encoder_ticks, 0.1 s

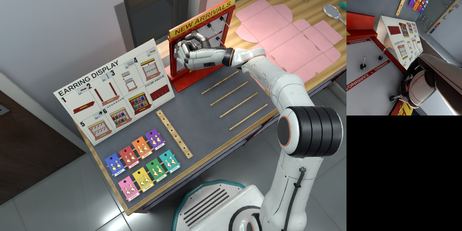R joints 34 31 102 73 80 103, 766 -179 279, 100 0 -2, 0 96 -28, 1, tips 24 49 154, 26 78 156, 10 64 89, -15 61 79, -31 60 72. Torso joints 573. Base. Camera 259 200 1096, 30 -20 -93, -56 -83 0
2432,2397,3210,2879,2964,3218,1,24,49,154,26,78,156,10,64,89,-15,61,79,-31,60,72,573,0,0,2048

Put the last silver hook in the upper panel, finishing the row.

2432,2397,3211,2883,2963,3215,2,24,48,154,25,80,156,10,64,89,-15,62,79,-31,60,72,573,0,0,2048
